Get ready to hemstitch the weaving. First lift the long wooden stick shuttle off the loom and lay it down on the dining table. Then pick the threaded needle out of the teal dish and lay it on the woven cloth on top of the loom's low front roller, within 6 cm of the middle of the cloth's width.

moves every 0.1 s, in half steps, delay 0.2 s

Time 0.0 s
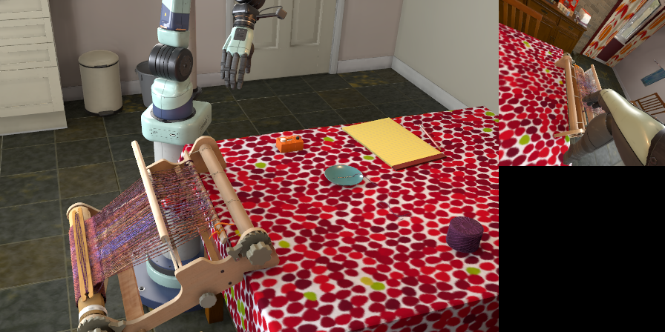C532 R499669636500600500475500403096t515488623i521606624m504606625r487607622l472604602e447600740

hold
Rm500498500
Ri498500500m500481499r500489501l500498501
Ri496500500m500456485r500458494l502476507
Ri495500500m502445462r502437467l506446496
Rm502458456r503449447l507439468
Ri498500500m502482468r502476456l505461455
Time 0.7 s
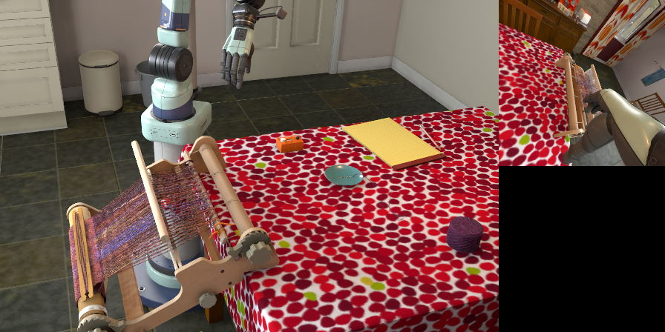C532 R499669636500600500475500403081t515488623i517606624m504562610r488563614l474578609e447600740

Rr501496479l501489465
Rm500499494l500501483
Rt500501500i500499500m500500496r500501495
R491502492500502500500t500511501i500489501l501500497
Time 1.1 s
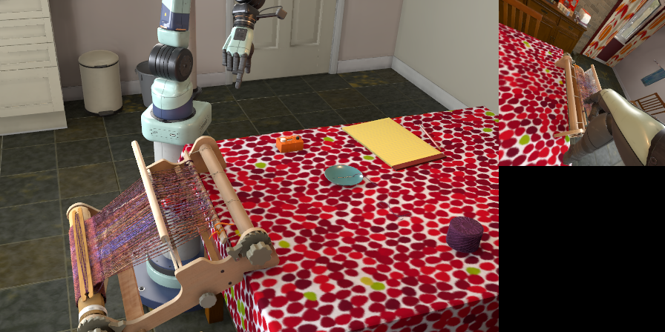C532 R499669636500600500475500403072t515488623i516605624m506544578r490539570l478539563e447600740

R477502477500504500500t500514501i500488501
R456506459500508500500t500514499i499485495r500500499
R437508439500512500500t500511493i500486488
R419512423500516500500t500513485i500486483
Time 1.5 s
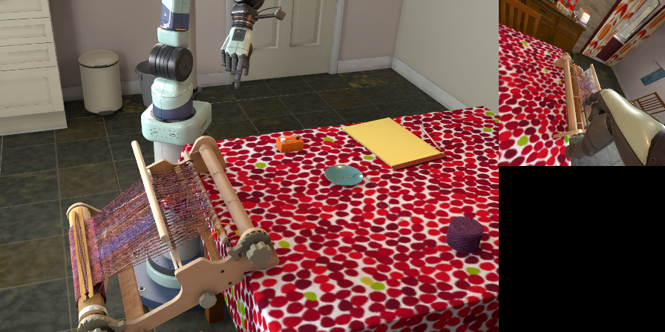C532 R497669634500600500474500403051t515501624i515591624m506544575r490540566l479539560e447600738

R405516408500520500500t501511484i501493489
R395520401500524500500t500504491i501497494
R392522396500528500500t500501498i500501500
R389526396501530499500t499505500i500496499m500500498r500500499l500500498
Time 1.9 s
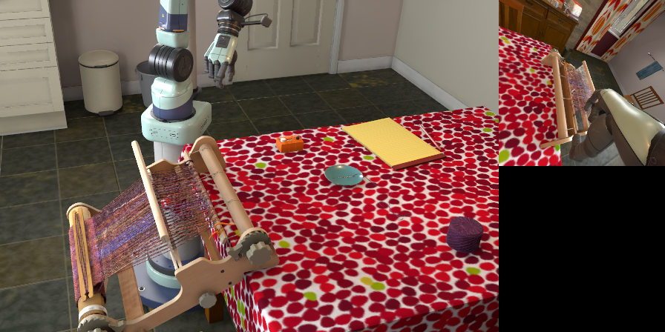C532 R483671621500600500465500406031t516515608i516578609m506544575r490540566l479539560e442598728

R390528395505532497500t500501499i500501500m500500499r500499500l500500499
R390532395508534494500t500505498i500495498m500500499r500500499l500500499
R390536395509534492500t501500498i500501499m500500501r500500501l500500501
R389542396509534492500
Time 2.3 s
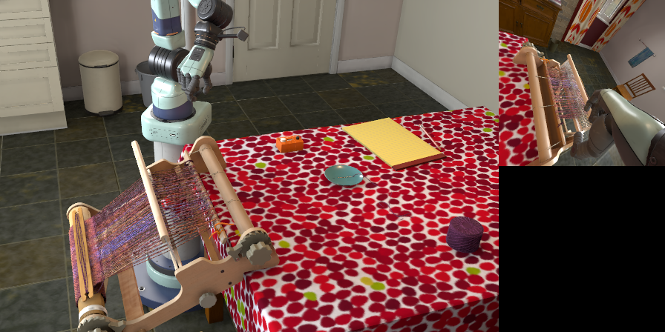C532 R466675605502600503450503414028t516517608i516576608m506544573r490540566l479539559e429598709

R390546397511536491500e434542385
R392550399512536489500t500499500e437548388
R391556400512536489500e440554390
R392560402511536488500e447558397
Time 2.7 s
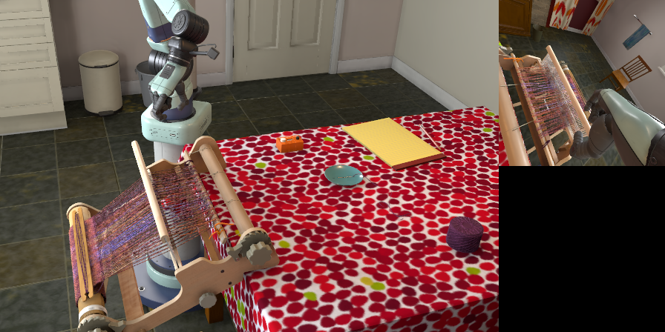C532 R449681589508599508435511425028t516517607i516577607m506544574r490540566l479539560e418604691

R395566404511536488500e452564401
R395572407509534487500
R398578410510534485500
R401584412509532484500
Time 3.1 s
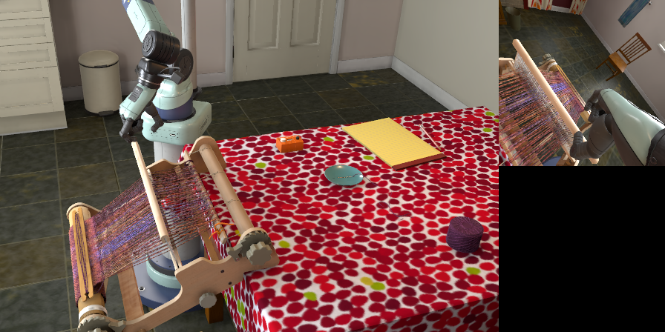C532 R433691574517598511423520440028t516517607i516577607m506544574r490540566l479539560e409614675

R406590416509532484500
R407598421506530484500e460590419
R411606426505530486500e461594423
R417614431503528487500e465598428
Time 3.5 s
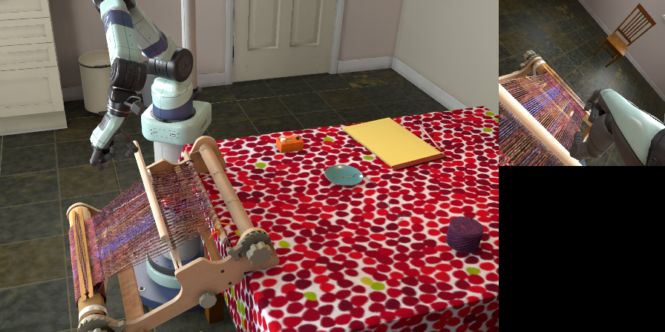C532 R418704561528595513416531455028t516517607i516577607m506544574r490540566l479539560e403626661

R424620438503526487500e469600432
R432626445503520487500
R437630450502514489500
R446628458502508491500
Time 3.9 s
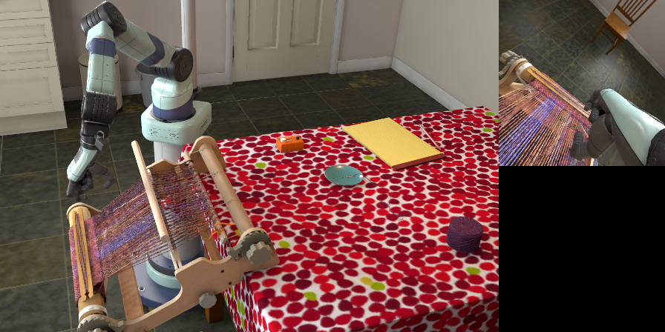C532 R406722551537592510413538468028t516517607i516577607m506544574r490540566l479539560e398642650

R455622466
R466608475
R475594483e490564478
R481576488
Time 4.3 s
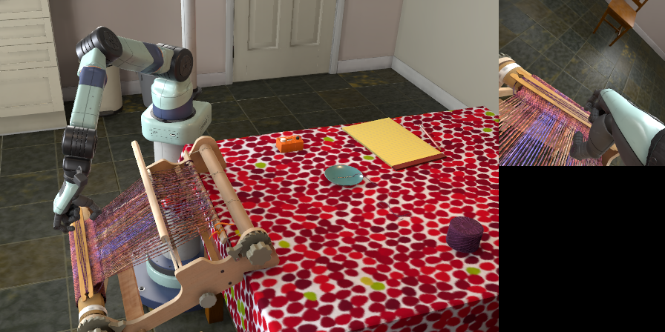C532 R398741545541591510414542472028t516517607i516577607m506544574r490540566l479539560e396657642

R488558492
R493540493
hold
hold
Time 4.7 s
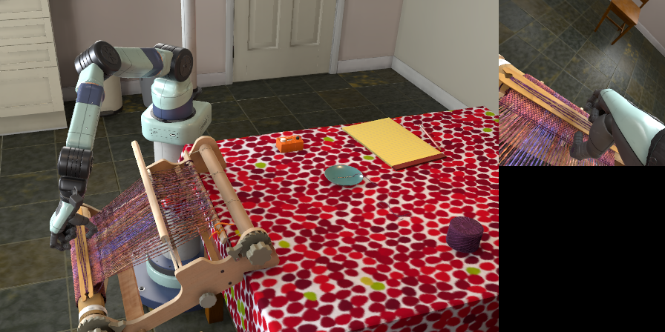C532 R396752544541591510414542472028t516517607i516577607m506544574r490540567l479539560e395664640

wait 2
R501502501
R501504501
R503506503
R504510501
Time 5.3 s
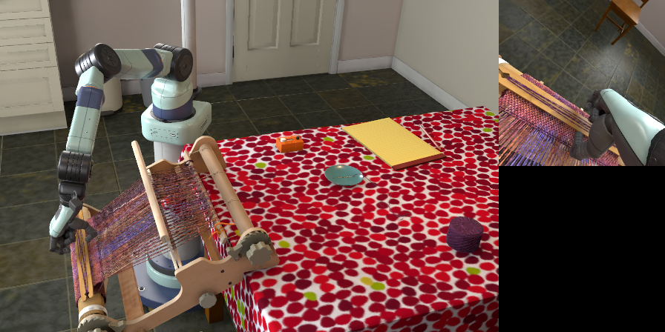C532 R395753543540591510414542472028t516517607i516577607m506544574r490540566l479539560e395665640

R504510501
R504512501
R506510502
R506512502
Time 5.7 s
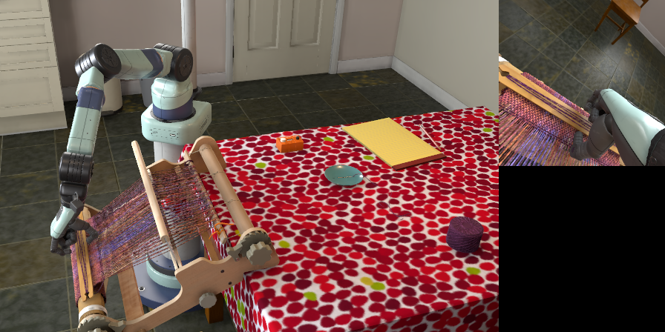C532 R396755543540591510414542472028t516517607i516577607m506544574r490540566l479539560e395665640

R506510502
R504512501
R504512501
R504512501
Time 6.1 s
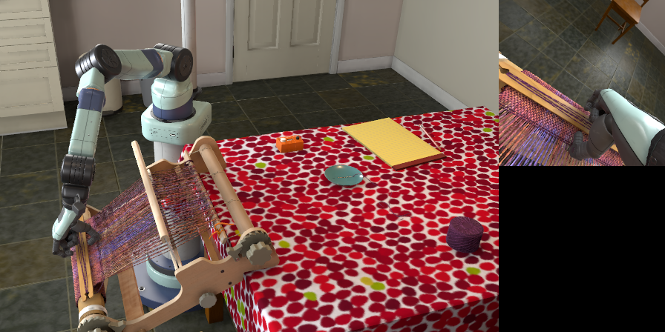C532 R397756544540591510414542472028t516517607i516577607m506544574r490540566l479539560e395665639

R504510501
R504508501
R500500500
hold
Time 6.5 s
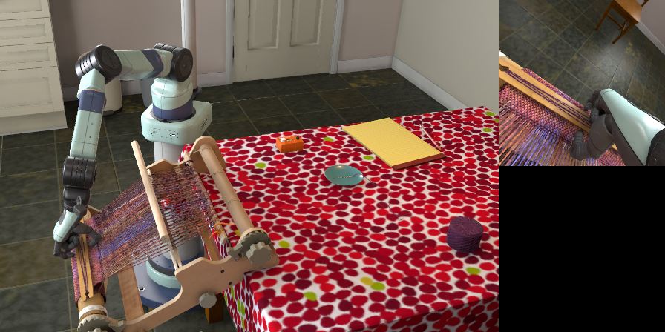C532 R397758544541591510414542472028t516517607i516577607m506544574r490540567l479539560e395666639

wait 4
Rt500501500i500498501
Rt501505500i501495501
hold
Rt501505500i501495500
Ri500495500
Rt500501500i500495500
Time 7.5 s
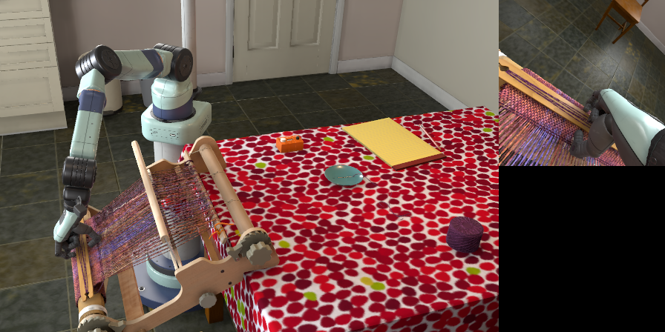C532 R397758544540591510414542472022t517521607i517573608m506544574r490540567l479539560e395666639

Rt499496500i500495500
Ri501494500
hold
R504502501i501494499
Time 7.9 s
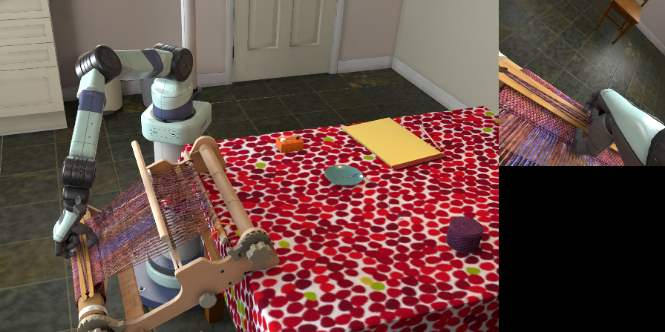C532 R397757544540591510413541472021t517521607i517570608m506544574r490540567l479539560e395666639

Ri501494500
hold
Rt500502499i500498499r500500499
Rt500505499i500497498m500500497r500500497l500500497
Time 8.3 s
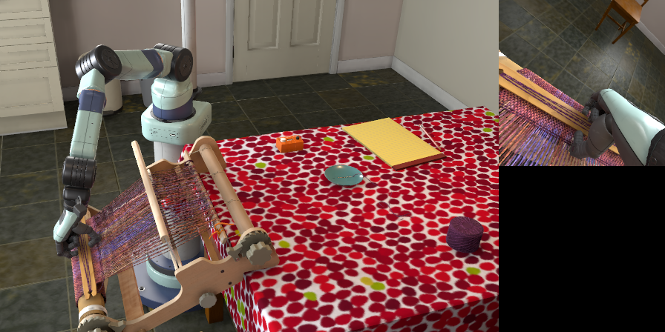C532 R397757544540591510413541472021t516519607i518564608m506544574r490540567l479539560e395665639

Rl501500497
R501504501i501495498m500500497r500500497
R501504501m500500497r500500497l501501498
Rm500500497r500500497l500500498
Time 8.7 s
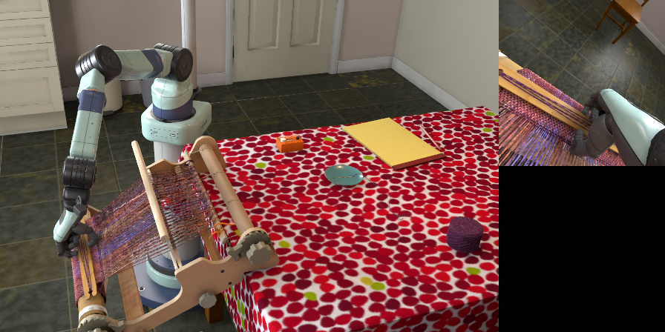C532 R397757544540591510414542472018t516522606i517565608m506544572r490540564l479539557e395665639

Rt500502499m500500497r500500497l500500498
R500502500m500500497r500500497l500500498
hold
Rm500500497r500501498l500501498
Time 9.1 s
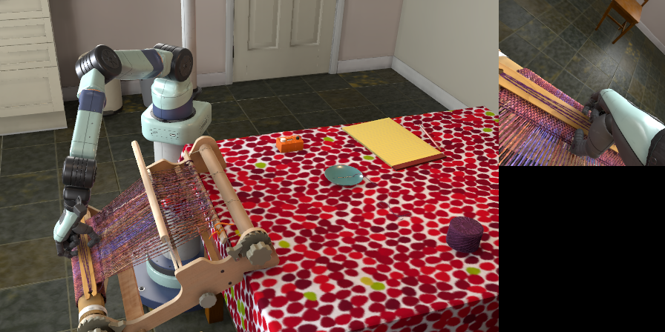C532 R397757544541591510414542472018t517522606i518565608m506544568r490540560l479540555e395665639

R501504501
hold
Rm500501498r500501499l500501499
hold
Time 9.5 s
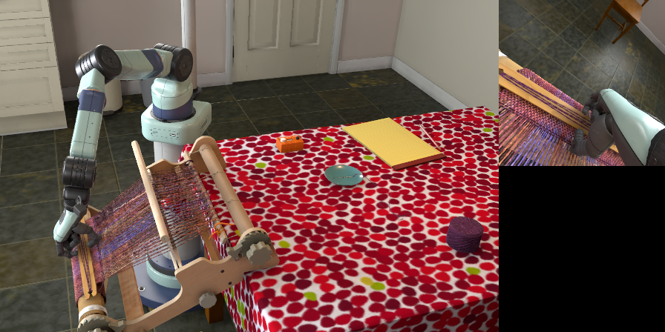C532 R397757544541591510414542472018t517522606i518565608m506544565r490541558l478541553e395665639

hold
R500498500r499501499
R499490499
R496478499
R496466499
R496458499
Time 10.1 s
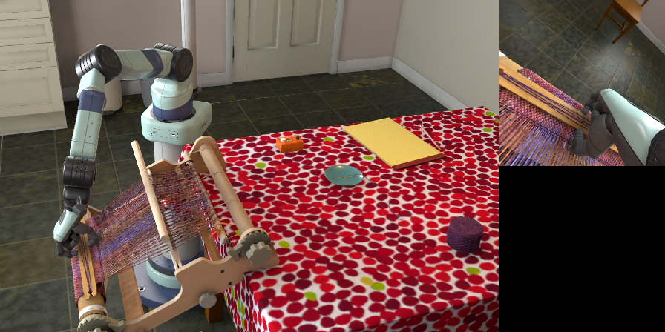C532 R397757544541591510414542472018t517522607i518565608m506545563r490542557l478542552e395665639

R497456500
R499466499
hold
R500492500
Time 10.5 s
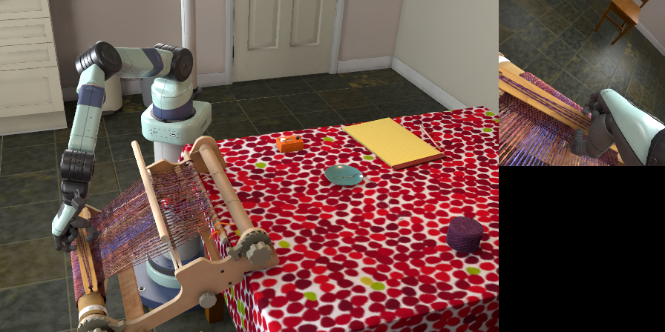C532 R397751544540591510413542472018t517522607i518564608m506545563r490542557l478542552e396662640

hold
hold
hold
R503482500
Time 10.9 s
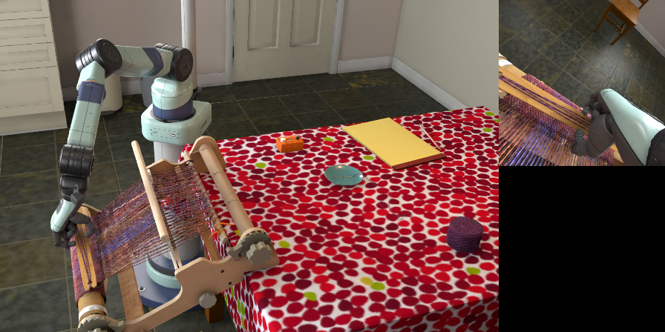C532 R397749544540591510414542472018t517522607i518564608m506545563r490542557l478542552e396661641

R506460502499500501500
R513430503497500503500
R519408506496500507500e510442522
R529388510495500509500
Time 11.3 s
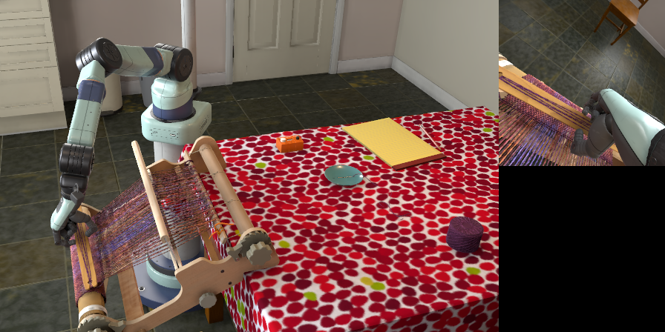C532 R397746544540591510413541472018t517522607i518564608m506545563r490542557l478542552e396658642

R539374513496500510500
R551366515495500512500
R562366518495500512500
R572372521494500513500e545422534
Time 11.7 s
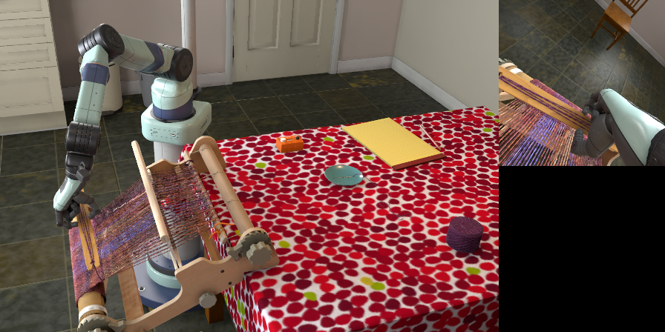C532 R401729545536593507412536471018t517522607i518564608m506545563r490542557l478542552e400647646

R582380525495500514500e547428534
R597388527495500514500e553434531
R605398529494498516500e558438530
R617410531494496516500e563444529
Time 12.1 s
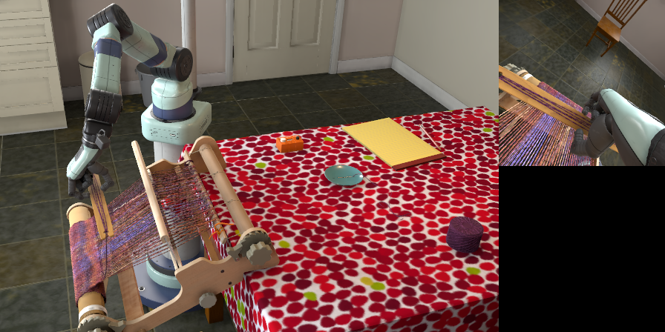C532 R412709548529596504409529470018t517522607i518564608m506545563r490542557l478542552e407635651

R622420534494492516500e561448528
R630432535492488515500
R634442536492484515500
R638454537492484515500
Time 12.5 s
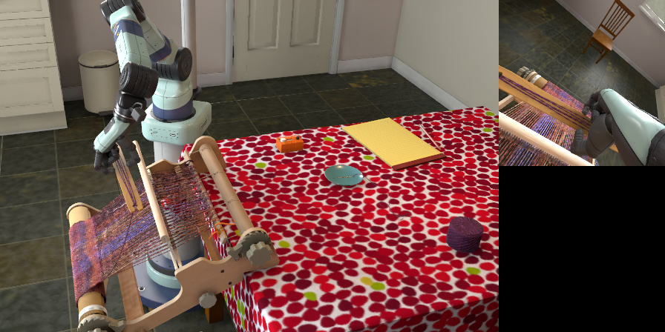C532 R430695553521598502408520467018t517522607i518564608m506545563r490542557l478542552e417626655

R641464537494482513500
R644472537494482513500e561482509
R644480537492480512500e558488506
R645486538492480512500e560494502
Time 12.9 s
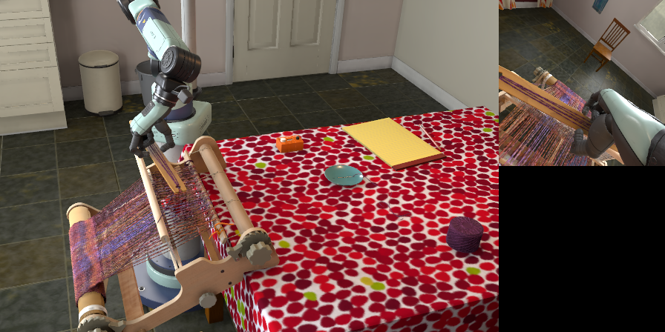C532 R451688558513599499410511458018t517522607i518564608m506545563r490542557l478542552e427621658

R645494538494478510500e561496501
R647500537494478510500e564502498
R644504537493478507500e565506493
R644510537496478504500e565512490
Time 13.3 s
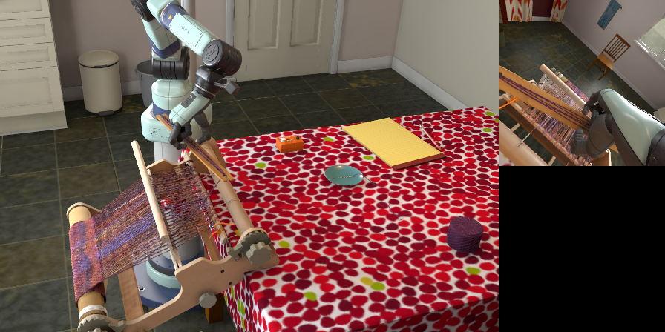C532 R473686564507600496415504448018t517522607i518564608m506545563r490542557l478542552e437620658

R644514537499478501500e563516489
R642520535500478500500e564522485
R641528534500478500500e567528485
R640536536500478500500e568532483
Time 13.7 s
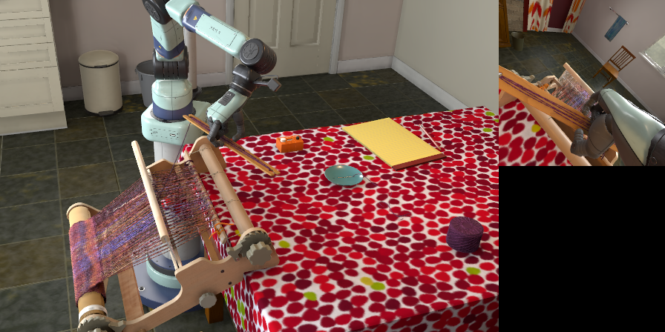C532 R496687569504600495421500438018t517522607i518564608m506545563r490542557l478542552e447623656

R637542536499480499500e571536483
R632552535499480499500
R630562535499482499500
R625574531500482500500
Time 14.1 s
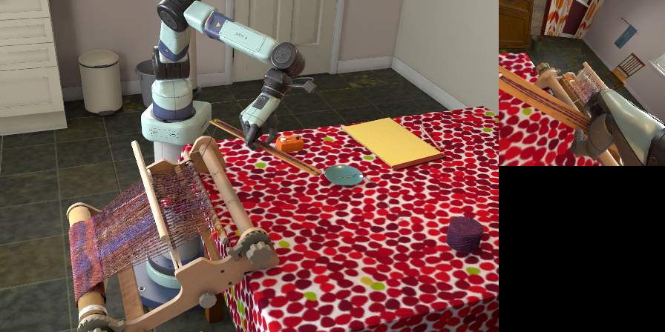C532 R518693574505600495429500430018t517522607i518564608m506545563r490542557l478542552e458628654

R618584530500484500500
R608594526500484500500
R598602525500486500500e568566483
R584608523e563568483
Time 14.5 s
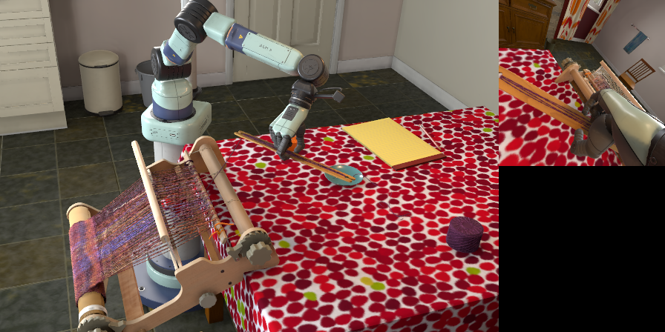C532 R537704579505600496436500423018t517522607i518564608m506545563r490542557l478542552e470636651

R572610518e559570485
R556608515e553566488
R545602510e546562490
R533596508e536554492
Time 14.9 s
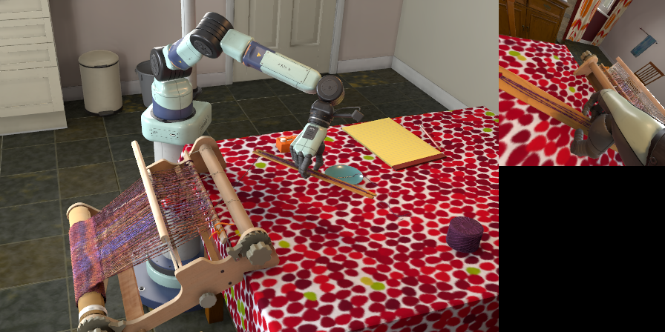C532 R550721582505600496440500420018t517522607i518564608m506545563r490542557l478542552e480647649

R526588507e531550492
R519578506e525544493
R514570505
R510558504
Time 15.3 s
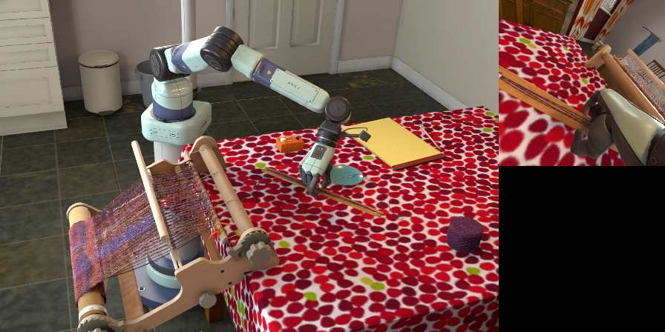C532 R556735583505600496440500420018t517522607i518564608m506545563r490542557l478542552e485655648

R509550502
R504538501
R503530500
R500518500
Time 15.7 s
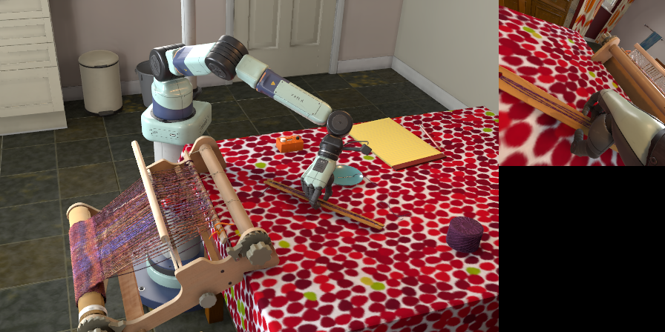C532 R557745584505600496440500420018t517522607i518564608m506545563r490542557l478542552e488660647

hold
hold
R500502500
hold
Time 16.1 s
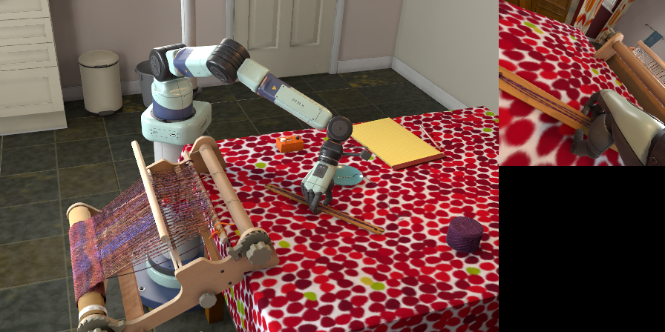C532 R558747584506600496440500420018t517522607i518564608m506545563r490542557l478542552e488661647

hold
hold
hold
Rt500503498i500496499
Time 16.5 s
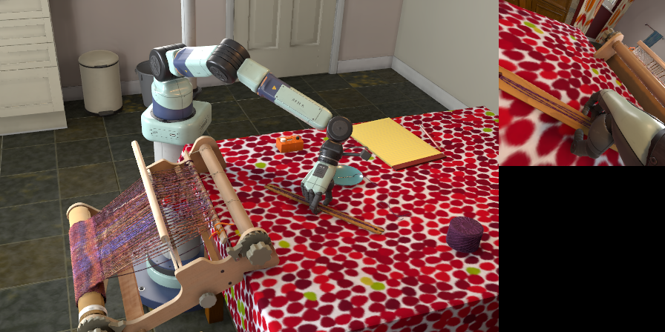C532 R558747584505600496440500420018t517522607i518564608m506545563r490542557l478542552e488661647

hold
hold
hold
hold
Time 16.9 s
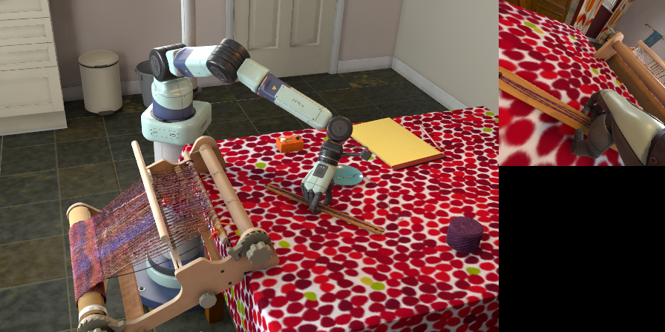C532 R558748584505600496440500420018t517522607i518565608m506545563r490542557l478542552e488661647

hold
hold
Rt500502499i501496499
Rt500501500i500499500
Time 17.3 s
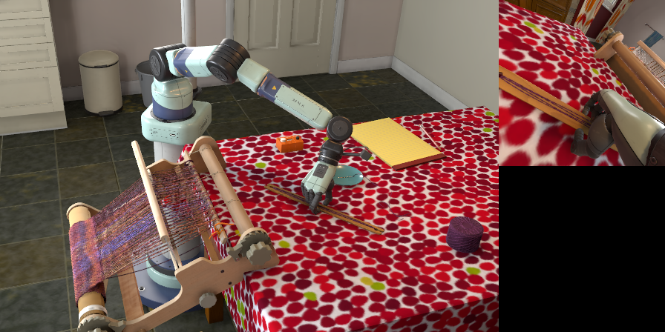C532 R558748584505600496440500420018t517522607i517565608m506545563r490542557l478542552e488661647

Rt500499500i500501500
Rt500498500i500502500
hold
Ri500501500
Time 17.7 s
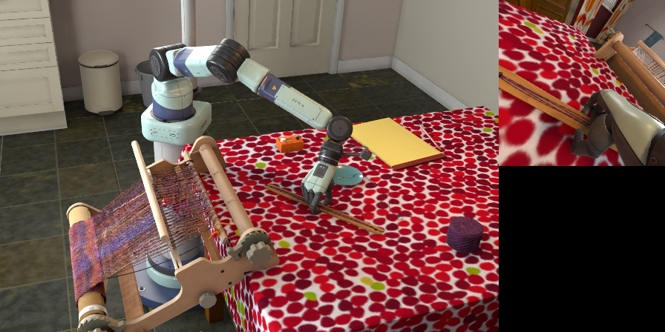C532 R558748584505600496440500420019t517521607i517566608m506545563r490542557l478542552e488661647

Rt500499500
hold
R500500500
Rt500503500i499503500m500499504r500500503l501498502
Rt500504500m500500506r500499504l500499503
Rm500500506l500500504
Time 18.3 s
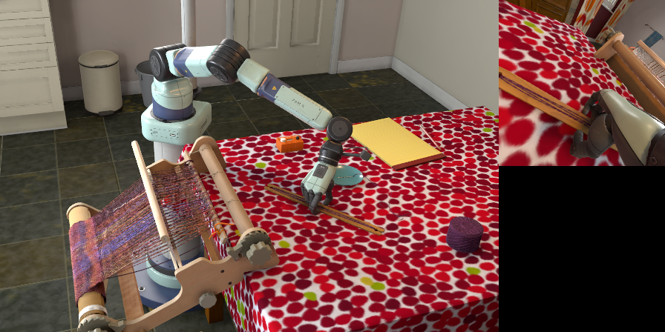C532 R558748584505600496440500420022t517520607i517567608m506545563r490542557l478542552e488661647

Ri500501499m500499505l500500503
Rr500500502
Rt500501500m500499502
R500498500t499496500i499505500m500500501r500500502l501500501
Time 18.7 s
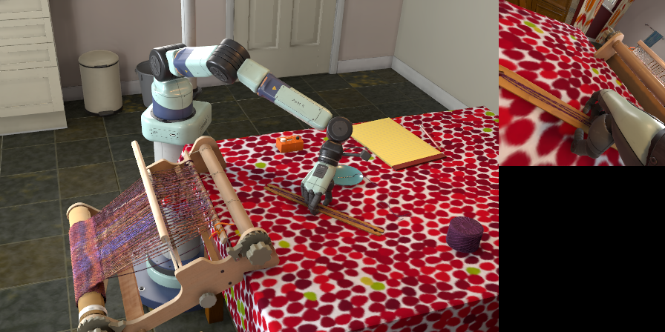C532 R558748584505600496440500420019t517523607i517570608m506544570r490541561l478541556e488661647

R501484501t499495500m500500502r500500502l500500501
R502466504500498500500r500500502l500500501
R508442515500488500500m500500502r500500502l500500501
R514428529499478501500
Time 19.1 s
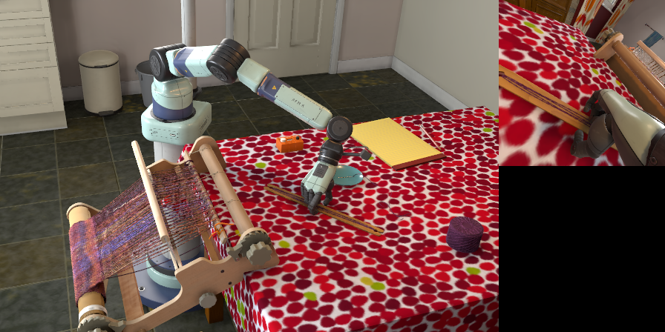C532 R558746584505600496440500420025t516519607i516575608m506543573r490541564l478540558e488660647

R525424547500466503500r500500501e475438516
R534432565499458504500r500499501l501499501e477438520
R540448576500452506500e480444520
R543464584498450506500e486450522
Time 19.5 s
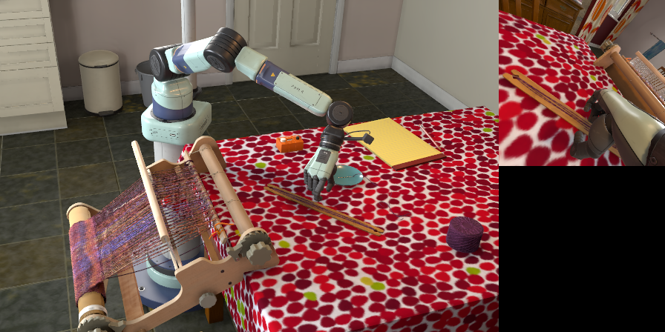C532 R561735590505600496452499412026t516518607i516575608m506543574r490541565l478540558e485651649

R545480585498450506500
R543490587499450504500
R545498588499450504500
R543504587499450504500
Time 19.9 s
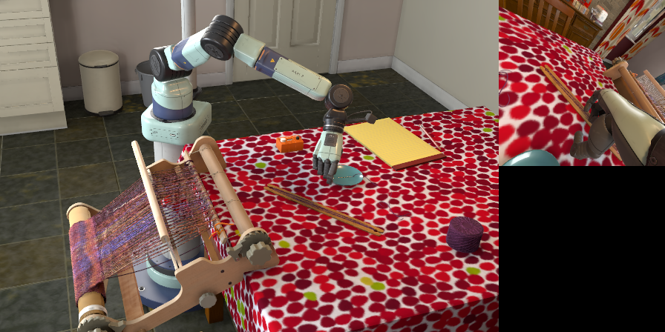C532 R568731603503600496477497403026t516518607i516575608m506543574r490540566l479539559e483644653

R545514585499452504500
R542524583497454503500e508494509
R538536574497460503500
R532544563499466501500
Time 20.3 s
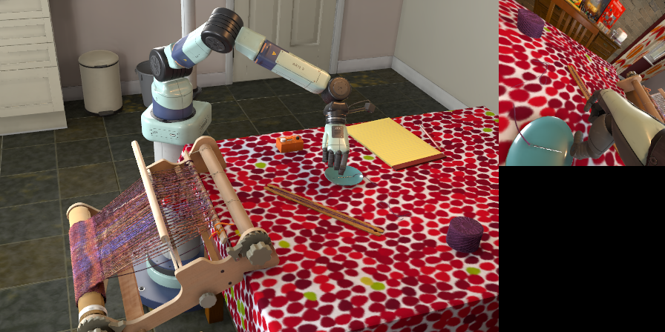C532 R574732616501600496503496400026t516518607i516575608m506543574r490540566l479539559e484641656

R525546547499476501500
R516542533
R510528519
hold
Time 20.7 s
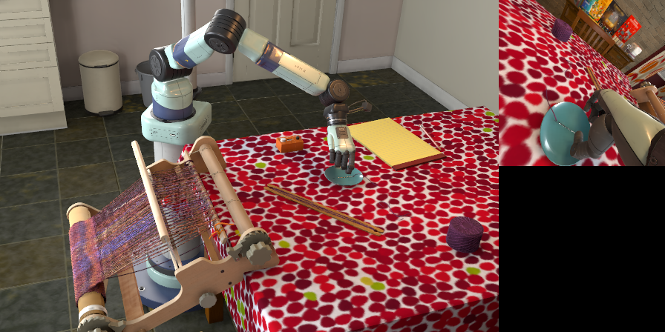C532 R579739624501600495519495402026t516518607i516575608m506543574r490540566l479539559e486643656

R500506503500498500500
hold
hold
hold
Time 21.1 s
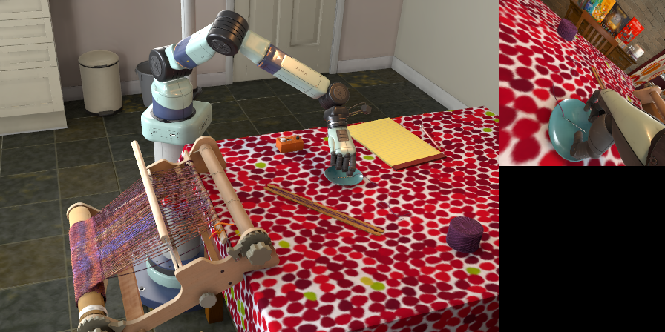C532 R579741626501600495520495402026t516518607i516575608m506543574r490540566l479539559e487643656

Rt501506500i501494500
R500504500500502500500t502512499i502488500
R500510500i501488500
R500514500500504500500t501507500i501495500
R499516499i500496500
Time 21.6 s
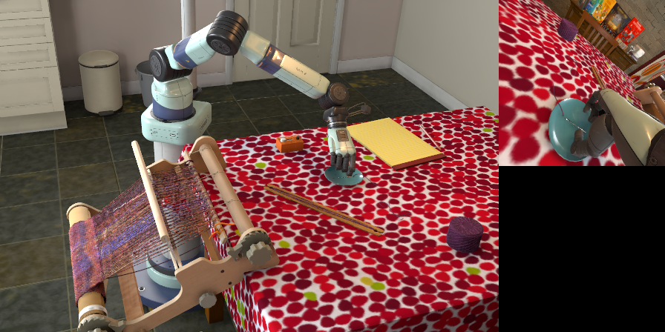C532 R579741625501600495520495402014t517526606i518567608m506543574r490540566l479539559e487644656

R499516499500504500500t499495500i500498499
R497516500t499497499i500495498m500500497r500501498l500500498
R499516501500504500500t500502500i500499500m500501500r500500501l500500501
R499516501t501504500m500500501r500500501l500500501
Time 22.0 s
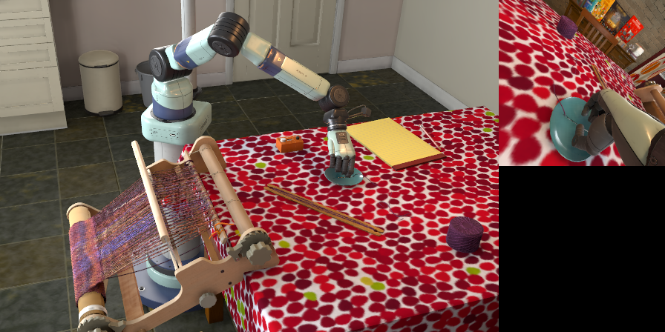C532 R579743625501600495518495402010t517528606i518562607m506543574r490540566l479539559e489645656

R499516501t501504500
R500516500t500500499i500498500
R500514500t500502499i501496499m500500498r500500497l501500498
R501514501t500501500i500499500m500501500r500500499l501500500
